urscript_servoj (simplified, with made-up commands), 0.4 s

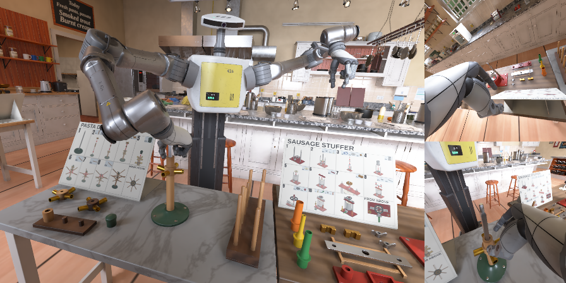R joints 80 61 -108 76 -32 85 97, 500 -270 246, -55 -16 -82, -26 96 -2, 24, tips 14 23 134, 16 79 136, 7 47 73, -11 44 66. L joints 92 122 -75 122 -79 65 -156, 427 421 504, 0 0 -100, -100 0 0, 24, tips 14 -23 134, 17 -78 135, 7 -47 80, -11 -43 71. Torso joints 794. Base. Camera 1129 -313 471, -93 26 -27, 26 97 6
right: servoj([1.3985, 1.0584, -1.8870, 1.3234, -0.5669, 1.4788, 1.6931])
right: rq_move(196)
right: set_thumb([0.014, 0.023, 0.134])
right: set_index([0.016, 0.079, 0.136])
right: set_middle([0.007, 0.047, 0.073])
right: set_ring([-0.011, 0.044, 0.066])
left: servoj([1.6097, 2.1232, -1.3037, 2.1313, -1.3806, 1.1303, -2.7160])
left: rq_move(197)
left: set_thumb([0.014, -0.023, 0.134])
left: set_index([0.017, -0.078, 0.135])
left: set_middle([0.007, -0.047, 0.080])
left: set_ring([-0.011, -0.043, 0.071])
set_torso([0.794])
set_base([0.000, 0.000, 0.0000])

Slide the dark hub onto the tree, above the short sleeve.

right: servoj([1.3787, 1.0620, -1.8822, 1.1705, -0.5438, 1.5694, 1.6160])
right: rq_move(172)
right: set_thumb([0.013, 0.016, 0.135])
right: set_index([0.016, 0.085, 0.136])
right: set_middle([0.006, 0.047, 0.079])
right: set_ring([-0.011, 0.043, 0.070])
left: servoj([1.6102, 2.1228, -1.3025, 2.1320, -1.3806, 1.1316, -2.7146])
left: rq_move(196)
left: set_index([0.016, -0.079, 0.135])
left: set_middle([0.007, -0.047, 0.081])
set_base([0.000, 0.000, 0.0002])
